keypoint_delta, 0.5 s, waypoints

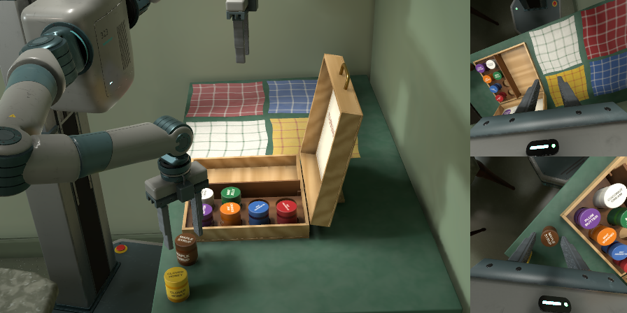R -163 879 1096, 0 100 0, 82 0 57, 66. L -15 643 1560, 0 100 -1, 19 1 98, 47. Base. Camera 1751, -3 52 85, 100 5 0

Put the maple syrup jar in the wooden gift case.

R501524501499501499499501499 L500500500 B500500500
